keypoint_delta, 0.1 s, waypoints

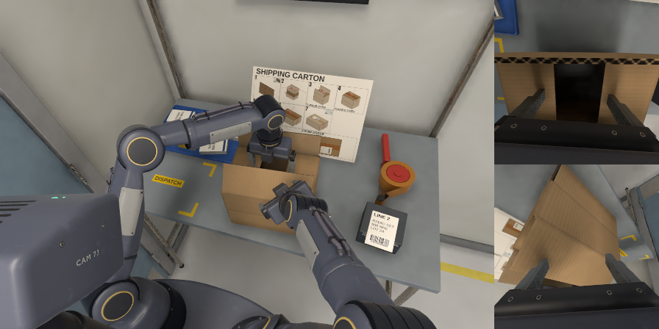R 12 730 442, -21 74 64, -85 19 -49, 100. L -3 770 572, 0 100 1, 95 0 -32, 109. Base. Camera 1832, -8 79 60, 99 10 0

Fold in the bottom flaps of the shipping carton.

R507531518504504498495502494 L498468502502499497501501495 B500500500
